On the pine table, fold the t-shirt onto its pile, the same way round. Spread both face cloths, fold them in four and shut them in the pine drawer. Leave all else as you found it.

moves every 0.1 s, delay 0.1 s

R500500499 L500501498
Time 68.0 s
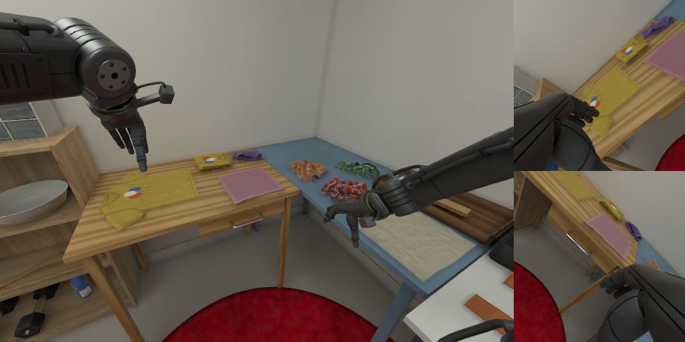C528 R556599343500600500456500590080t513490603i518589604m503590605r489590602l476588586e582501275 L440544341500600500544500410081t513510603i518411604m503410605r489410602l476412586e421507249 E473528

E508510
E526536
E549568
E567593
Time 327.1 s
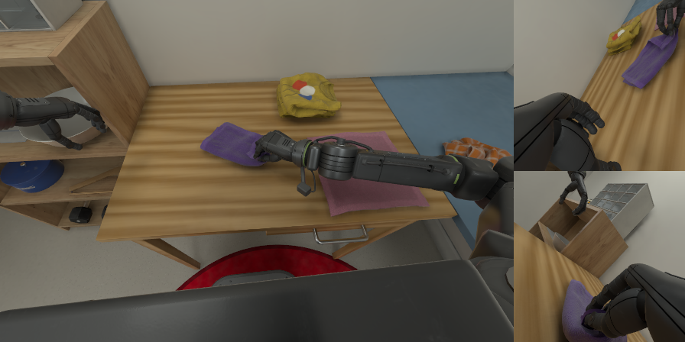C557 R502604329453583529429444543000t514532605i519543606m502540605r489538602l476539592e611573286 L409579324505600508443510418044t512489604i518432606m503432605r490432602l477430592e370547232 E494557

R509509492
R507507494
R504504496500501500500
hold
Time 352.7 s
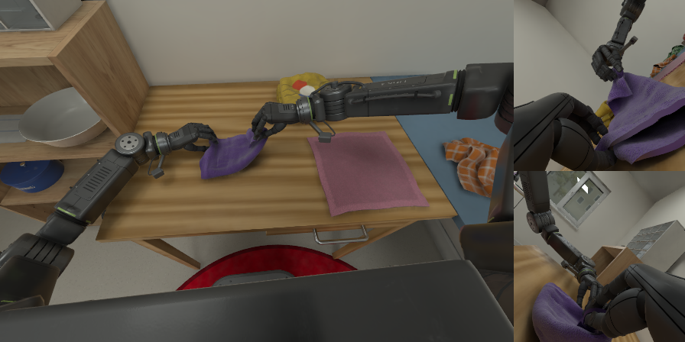C557 R500595340443582498418443498000t514533605i519543606m502540605r489538602l476539592e597540304 L466613347566570528435572473016t513476605i518446605m504449605r490446602l476444592e397598262 E494557

Lt500495500i500504500m500505500r500504500l501506500
L500503499t500495500i500504500m500505500r500504500l500506500
Lt500495500i500504500m500505500r499504500l500506500
L499503500t500494500i500505500m500506500r499504500l500506500
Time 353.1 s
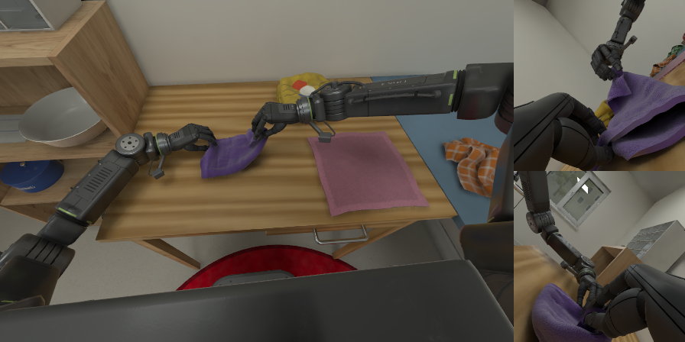C557 R500595340443582498418443498000t514533605i519543606m502540605r489538602l476539592e597540304 L466614347566570528435572473007t513471605i518450605m504454606r490450602l477451592e397599262 E494557

Lt500494499i500505500m500506499r500504500l500506500
L499503499t500492499i500506500m500506499r500505500l500506500
L500502499t500495499i500507500r500505500
Li500508499r500505500
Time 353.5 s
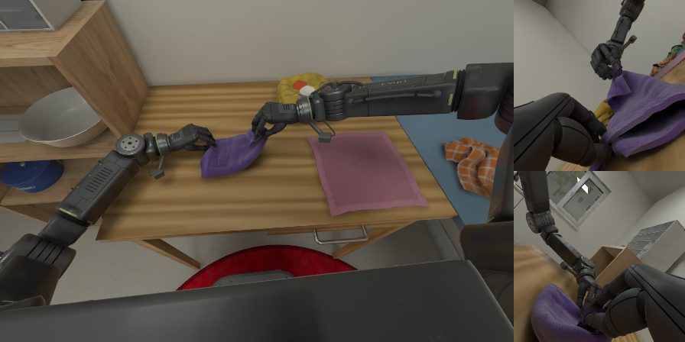C557 R500595340443582498418443498000t514533605i519543606m502540605r489538602l476539592e597540304 L466614347566570528436572473002t513470606i518453607m503458607r489456602l476459592e397599262 E494557

Lt500493498i499505498m500504498r500505500
Lt501483495i499509497m501506497
Lt502474490i498513494m501509495
Lt503469486i498517493m501510494
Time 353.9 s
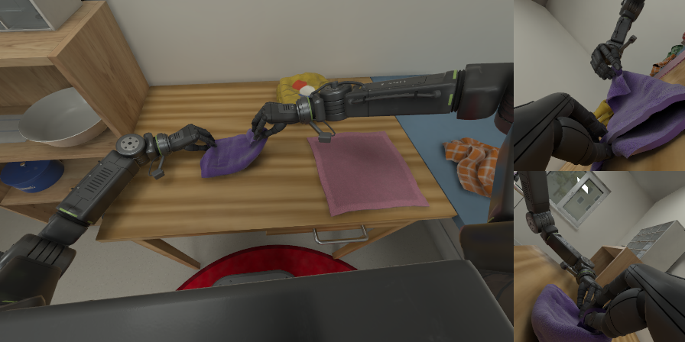C557 R500595340443582498418443498000t514533605i519543606m502540605r489538602l476539592e597540304 L466614347566570528435572473002t513470606i518454606m503458607r489461602l477460592e397599262 E494557

hold
hold
Lm503509495
hold
R500500499501501500500 L500500499
